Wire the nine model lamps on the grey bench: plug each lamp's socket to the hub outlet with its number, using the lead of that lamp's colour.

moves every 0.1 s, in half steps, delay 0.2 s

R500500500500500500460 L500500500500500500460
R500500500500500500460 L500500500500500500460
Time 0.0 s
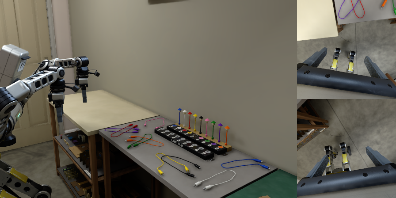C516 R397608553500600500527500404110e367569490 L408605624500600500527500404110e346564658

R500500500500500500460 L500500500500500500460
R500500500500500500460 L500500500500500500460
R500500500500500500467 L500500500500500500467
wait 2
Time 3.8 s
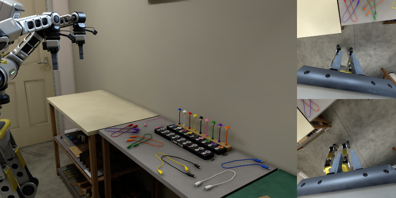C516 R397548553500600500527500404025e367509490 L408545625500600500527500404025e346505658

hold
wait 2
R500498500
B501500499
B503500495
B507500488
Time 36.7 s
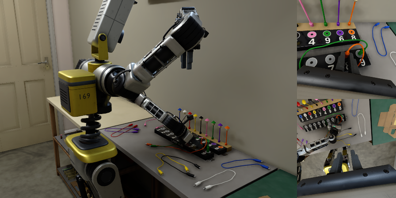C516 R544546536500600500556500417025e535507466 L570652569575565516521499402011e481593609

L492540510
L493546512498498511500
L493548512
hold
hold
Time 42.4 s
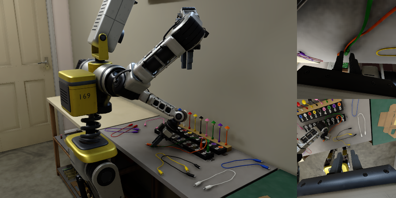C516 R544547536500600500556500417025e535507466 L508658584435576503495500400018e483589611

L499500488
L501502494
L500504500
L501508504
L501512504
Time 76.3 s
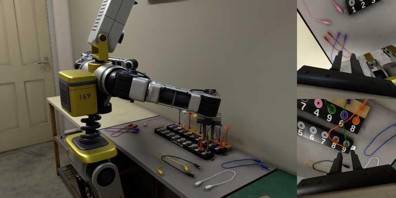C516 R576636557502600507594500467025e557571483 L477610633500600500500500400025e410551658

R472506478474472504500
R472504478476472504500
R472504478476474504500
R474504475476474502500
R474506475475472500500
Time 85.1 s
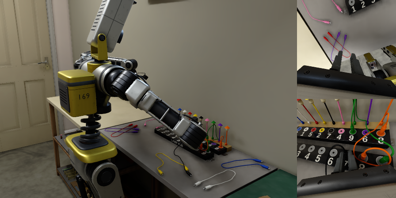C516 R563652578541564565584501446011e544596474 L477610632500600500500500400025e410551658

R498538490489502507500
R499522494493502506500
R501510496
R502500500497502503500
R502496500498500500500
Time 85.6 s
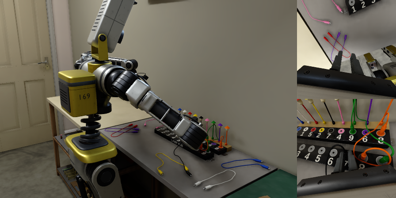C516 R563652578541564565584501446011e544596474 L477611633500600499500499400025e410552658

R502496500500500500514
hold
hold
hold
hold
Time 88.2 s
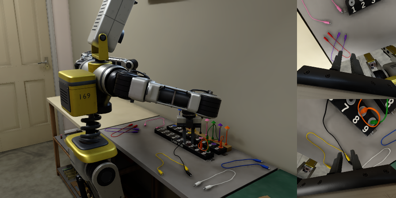C516 R550637545500599489600500497025e556570479 L477611633500600500500500400025e410551658

R487504464467482498500
R490502465467482498500e506494534
R490504465467482498500
R488506466468484495500e503494540
R488508468468482495500e505484546
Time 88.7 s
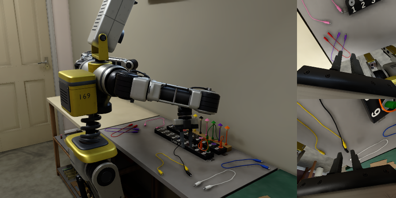C516 R547638535506591459599500514025e558570488 L477611633500600500500500400025e410551658

R491510469468482493500e503478557
R491518471469482491500e500480562
R492524473469482491500e494500561
R495536479469484491500e487526559
R497546486471484492500
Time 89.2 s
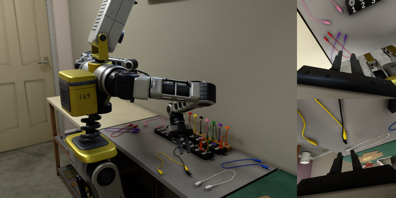C516 R544642526522574436595499531025e558566502 L477611633500600500500500400025e410551658

R499544494480488492500
R500534498486492493500
R500520500
hold
hold
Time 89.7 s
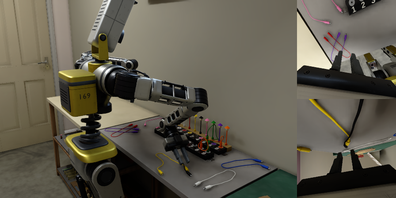C516 R544652523535557425591500542025e553575515 L477611633500600500500500400025e410551658

hold
R508508480
R515516459
R515520458500500502500
R511522469
R507524484
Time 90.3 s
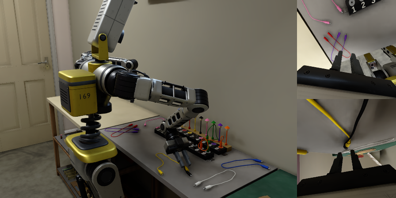C516 R546654519535557426591500542025e554576512 L477611633500600499500499400025e410551658

R504522493
R501514498
hold
hold
R500502500500500500475
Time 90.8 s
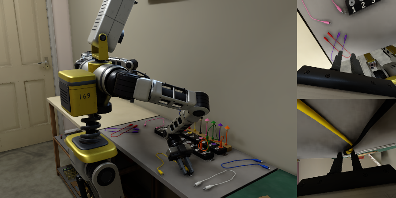C516 R548659514534557425591500542025e554578509 L477611633500600499500499400025e410551658

hold
hold
hold
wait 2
R501488506502500501500 L498504509500508502500
R503472512505502503500 L493508516501518506500
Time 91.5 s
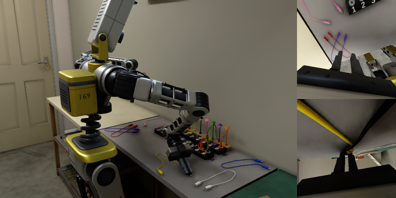C516 R548659514534557425591500542011e553578509 L477611633500600499500499400025e410551658

R504456518507506503500 L490512521502526508500
R503448522509506504500 L490514521502532510500
R506444525511508504500e512456489 L490516519503534512500
R507446531512510506500e510456491 L492516516503534512500
R509446539516512507500 L492516516504534509500
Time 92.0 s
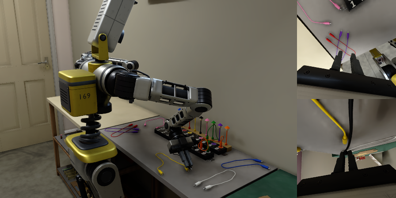C516 R548651518531562428592500539011e556572507 L475613637494600501481500402025e410552658

R511448547520512506500 L493516516506534509500
R513452556522516507500 L493516514506534509500
R515460564526518506500 L493518516506534509500
R516470568528518506500 L495518515506532509500
R514480569530518505500 L495516514506532509500
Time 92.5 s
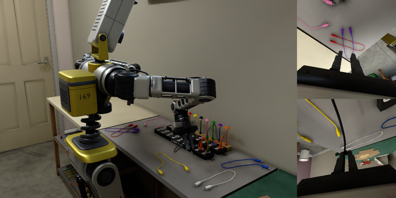C516 R551636530518575436596501528011e558561504 L473617641486599508450500413025e413553659

R516488570530520503500 L494516512508534508500
R516494570530520503500 L493516512508534506500
R514496571530518503500 L495516514508534506500
R516496570531518501500e499498506 L495516514510534506500e505500503
R516498570531520499500e498500511 L495518514510534506500e502500501
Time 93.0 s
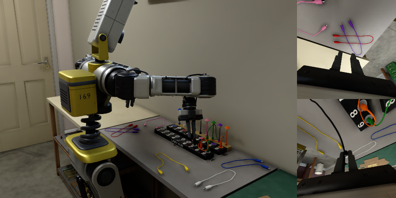C516 R554631547505589454599500512011e558559505 L471622644482597519427500431025e415554659

R517496572530520497500e498502511 L495516514509534504500e498500500
R517498572530518497500e498504509 L495516514509532504500
R516496570530518497500 L495516514511532504500
R516496570530520495500 L494516512511534504500
R516496570531520493500 L495516514511534502500
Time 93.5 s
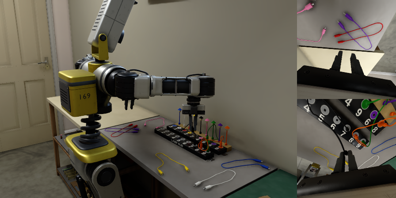C516 R558630569498599484600500492011e558560508 L470627649486593533408500461025e415555659

R516496570531518493500 L495518514511534502500
R516496570529518491500 L493518514511534502500
R518500568529520491500 L495516514510534500500
R518504568528520489500 L495516514510532500500
R517510564528518487500 L494518512510532500500
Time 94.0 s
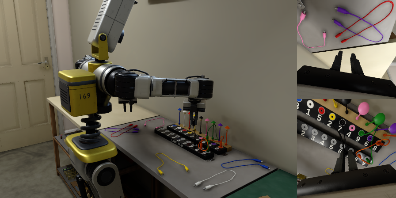C516 R562629589503599512597500474011e556562511 L468632652497589546400500493025e411556658

R514518558528518487500 L497522513510534498500
R512530551528518487500e494520510 L496524511510534498500
R512540540524518488500 L496526511509534496500
R511544528520514489500 L496528511511534495500
R506546517514510491500 L496534509511534495500e466514487
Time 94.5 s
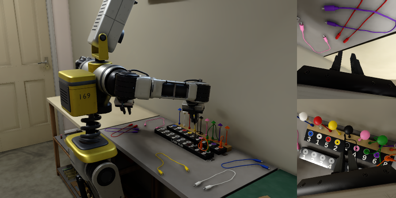C516 R566633606517591537590500457011e555567515 L467637656513584553403500525025e402559656

R504544507511508493500 L497542507509532496500e473516490
R503540503509506494500 L499548506507530494500e486514493
R502534501507506494500 L500544502505526495500e493512496
R500526502505504497500 L500536498505518497500e495516497
R500514500 L500520498e500510500
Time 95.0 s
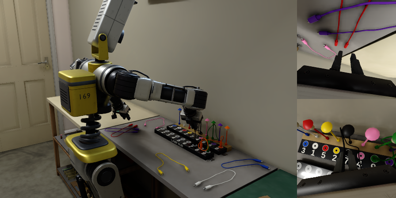C516 R568645611528584546585500448011e552576517 L466648658533578553416500554025e395562654

L500506500
hold
R500500500
hold
R502504501
R506508501
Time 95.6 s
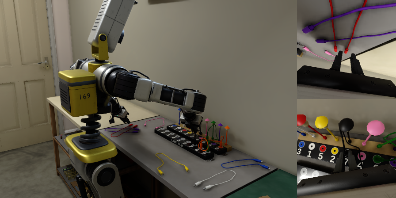C516 R568649611530582548585500447011e551578517 L466653658539576552420500560025e395564653

R504512499
R502512500
R500512498
R500514498
R499518496498502500500
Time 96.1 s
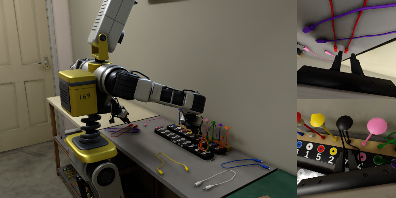C516 R569651611530582548585500447011e551579517 L466653658539576552420500560025e395564653

R499520496
R499522494497500503500
R500526492495500503500
R498534492
R498540490
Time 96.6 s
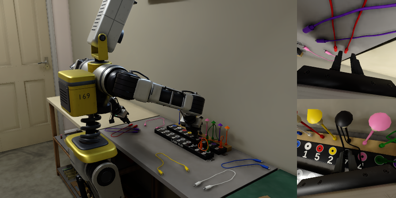C516 R568653611530582549584501447011e550581517 L466652658539576552420500560025e395564653

R497546488493500506500
R497552488491500506500
R497554488
hold
hold
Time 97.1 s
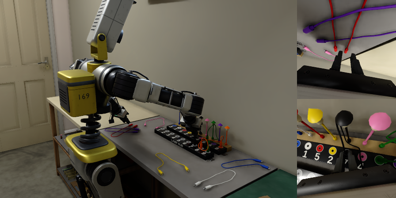C516 R568653611531581549585500447011e550581517 L466652657539576552420500560025e395564653

R500538492493502506500
R501522496495502505500
R501510498497502503500
R502498501498502500500e501490504
R502496501
R502496501500500500514
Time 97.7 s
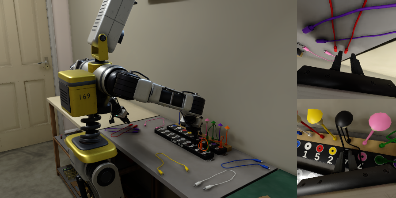C516 R568653611531582548584500446011e550581517 L466653658539576552420500560025e395565653

hold
hold
R498500500
hold
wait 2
L514508517
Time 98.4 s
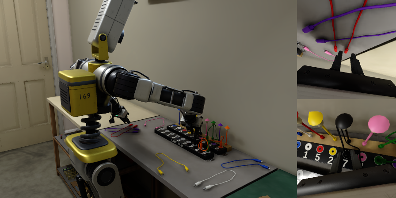C516 R569652611531582548584500446025e550580518 L466652658539576552420500560025e395564653

L526518533
L526522531
L518522523498502500500
L509524512
L503522505
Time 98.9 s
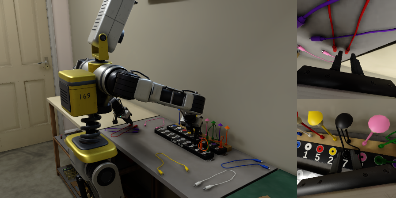C516 R569652611531582548584500446025e550580518 L471656664539576552420500560025e399566655

L500514500
hold
hold
L500504500500500500475
hold
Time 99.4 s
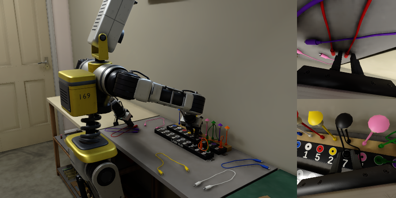C516 R569652611531582548584500446025e550580518 L471660665539577551421500561025e401567655

hold
hold
hold
hold
R497484495498500500500 L500486500500506500500
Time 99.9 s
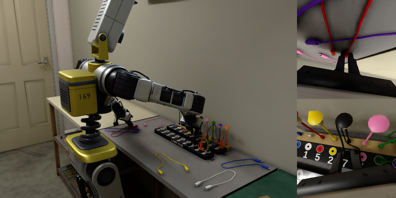C516 R569652611531582548584500446025e550580518 L471660665539576551421500561011e401567655

R491464490497498503500 L502468500500512500500
R489446480493496506500 L509452494500522500500
R487438470491496506500 L516448482500530500500
R484438459489496507500 L526460471500534498500
R483440444487494507500e521452456 L534478463500536498500
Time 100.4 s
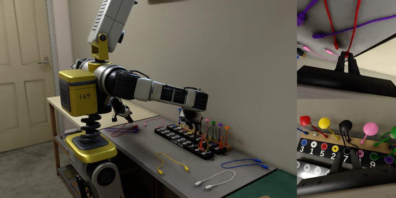C516 R567643608527585546585500448025e553576515 L473652664545577546429500570011e396564654

R483446428486494509500e519452448 L541490457500536500500
R484456413482494510500e514456439 L544496453500536500500
R483464403482492510500 L544500451500536500500
R482470395480492511500 L542502451500536500500
R481472393480492511500 L544500451500534500500
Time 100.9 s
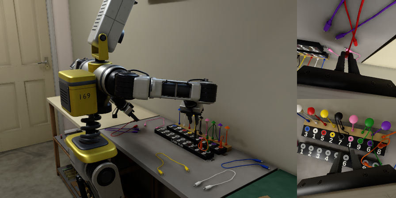C516 R563628589519592535588500453025e558564501 L483647653558576528456500590011e395562654

R484472395480492511500 L542502453500534500500
R484470395480492511500 L537514458500536500500
R484472395480494511500 L531526466500534500500
R482476397481494508500 L519532477500528500500
R482480397481492508500 L509534488500520500500
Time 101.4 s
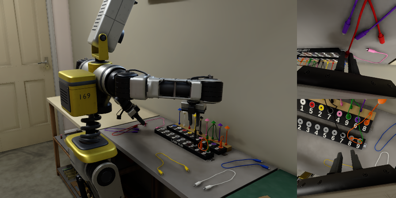C516 R559620560508598519591500460025e558557480 L495650641564576507489500599011e405563657

R483486399481494508500e474486432 L505530495500514500500
R482492408483494508500e473490438 L502526500500510500500
R484498422487496505500e473498447 L500522500500508500500
R488500441491498504500e478500460 L498518500500506500514
R495500468495498503500
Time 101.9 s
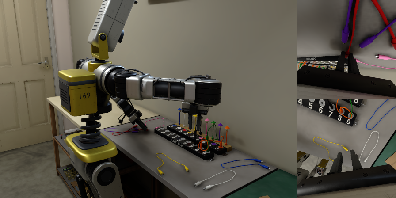C516 R555615535502600505594500465025e552553461 L497657638565576497505500600011e412566657

hold
hold
hold
R500500500 L500500500
hold
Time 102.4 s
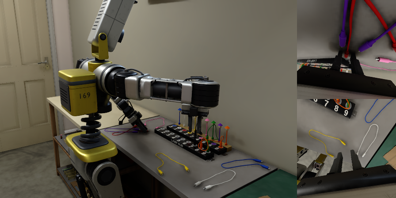C516 R553615527500600500594500466025e549553455 L497659638565576495507500600025e412568657

hold
hold
hold
hold
hold
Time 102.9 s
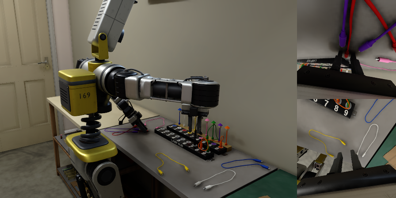C516 R553615527500600500594500466025e549553455 L497659638565576496507500600025e412568657

hold
L496482501
L490462502500498498500
L483446506499496496500
L475436508499496494500
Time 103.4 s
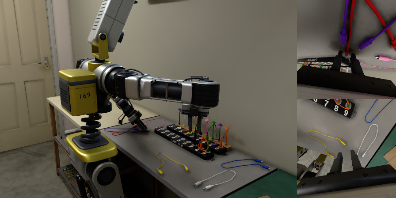C516 R553615527500600500594500466025e549553455 L497658638564576495507500600025e412566657

L461436509498492490500e409480480
L447446512499490486500
L448470514501490485500
L458490514499490488500
L464502513500492490500
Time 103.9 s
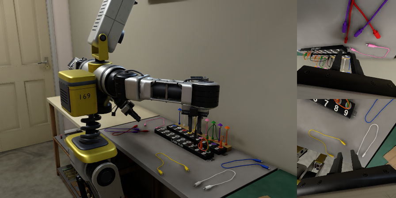C516 R553615527500600500594500466025e549554455 L486641641572570500500500600025e392560653

L464502513500492490500
L463502511500492490500
L469516507500492492500
L479532507500494492500
L485540506500494492500
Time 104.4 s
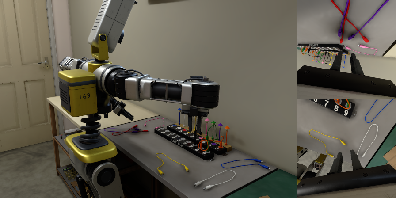C516 R553615527500600500594500466025e549554455 L475642644578563506492500600025e381558647

L490540500500494492500
L496536499501496494500
L500524500e515514505
L500510500
hold
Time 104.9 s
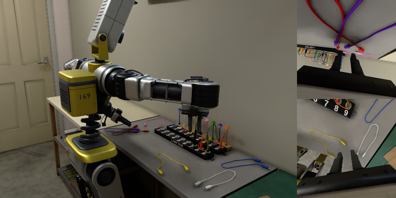C516 R553615527500600500594500466025e549554455 L473652644581557510487500599025e387561650

hold
L519506504
L536510506500498500500
L541512507
L536512506
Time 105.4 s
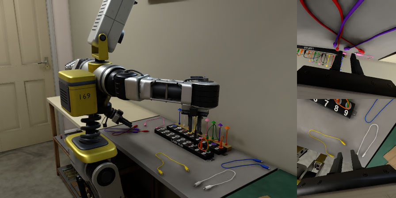C516 R553615527500600500594500466025e549554455 L475653645581557511487500599025e388563650

L528514504
L519518502500498500500
L511520502
L504518501
L500512500
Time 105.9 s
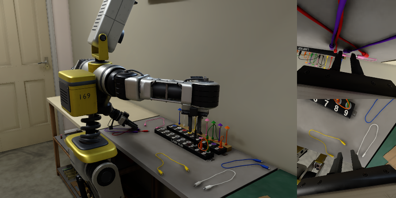C516 R553615527500600500594500466025e549554455 L483657646581557512485500599025e396568653

hold
L500502500
L500502500500500500475
hold
hold
hold
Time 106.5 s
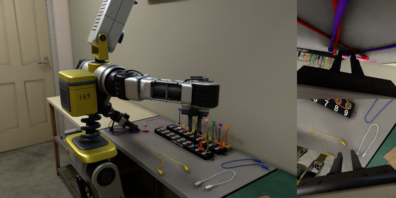C516 R553615527500600500594500466025e549554455 L483659646581557512485500599013e398570654

hold
hold
L505488497500496502500
L512470491499492504500
L519456485499488504500
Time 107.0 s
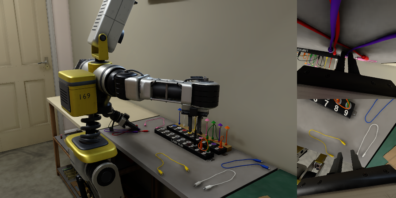C516 R553615527500600500594500466025e549554455 L483659646581557512485500599010e398570654

L522450478499486506500
L524450470498480511500
L524454462495476514500
L522464452493472516500
L520470446494468518500e586510515
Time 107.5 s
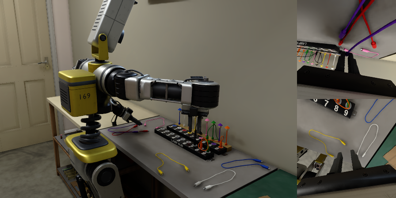C516 R553615527500600500594500466025e549554455 L489648641576562522473500596010e399566655

L519478442492466518500e604514513
L517484443492466516500
L515488443492466516500
L513490443489468515500
L513492443489468515500
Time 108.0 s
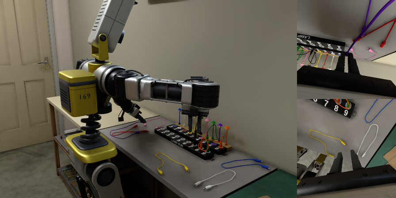C516 R553616527500600500594500466025e549554455 L495640627557574536446501584010e422570658

L513496441487466515500
L513498441487466513500
L513498441486468511500
L513500441486468509500
L513500443484468510500
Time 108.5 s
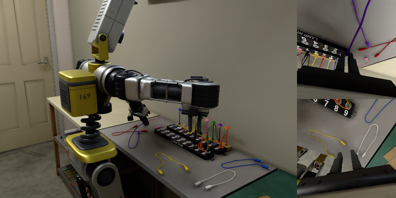C516 R553615527500600500594500466025e549554455 L499638611533585541422500563010e448578651

L517500449484468510500e549514462
L518500453483468508500e548494468
L521498456483468506500e545478475
L521498458482468504500e536486477
L522498462482468504500e524504478
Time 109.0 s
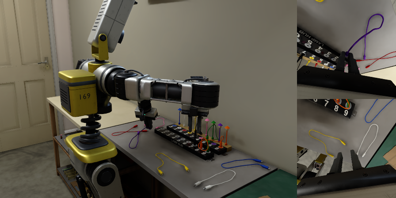C516 R553615527500600500594500466025e549554455 L504638596513593535407500536010e463582641

L523498466482468504500e514514480
L526498469482468502500e508514484
L527498473482468500500
L528498477482468500500
L530498481481468498500
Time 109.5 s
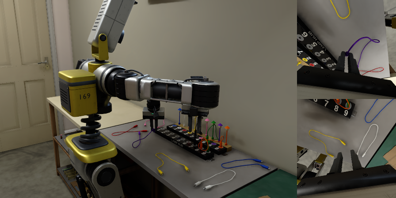C516 R553615527500600500594500466025e549554455 L510637586501598521400500506010e470583635

L533498484481468496500
L532498488481468496500
L533498492483468496500
L536496496484468493500
L538496497484468493500
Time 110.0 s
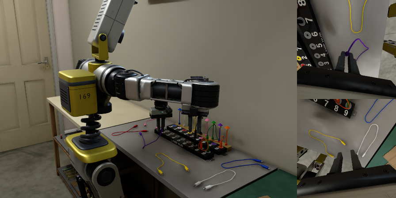C516 R553615527500600500594500466025e549554455 L519637581500600502403500474010e470586632

L540496503484468492500
L540496505483468490500
L541496509483468490500
L544496510485468489500e491518496
L544498512487468489500
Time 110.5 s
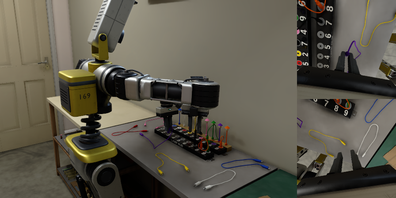C516 R553615527500600500594500466025e549554455 L529636581508599488416501446010e468589632

L541500509487468489500
L542500511487468487500
L542502511488468484500
L540504511490468484500
L537510510490468484500
